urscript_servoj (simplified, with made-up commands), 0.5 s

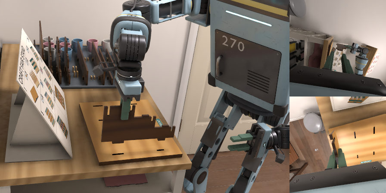R joints 103 11 -83 59 81 -91 77, 605 -79 156, 1 0 -100, -49 -87 0, 6. L joints 54 51 -116 122 -83 -77 25, 308 139 51, 90 -43 1, -1 1 100, 24. Torso joints 462. Base. Camera 1312 583 724, -68 -57 -46, -68 72 12
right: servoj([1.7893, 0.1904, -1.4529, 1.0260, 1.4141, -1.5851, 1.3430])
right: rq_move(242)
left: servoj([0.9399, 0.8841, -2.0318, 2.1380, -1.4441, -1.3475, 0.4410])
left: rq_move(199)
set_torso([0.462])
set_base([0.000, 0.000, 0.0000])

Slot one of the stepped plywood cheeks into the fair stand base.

right: servoj([1.7463, 0.1558, -1.4637, 0.9806, 1.3845, -1.5418, 1.3118])
right: rq_move(255)
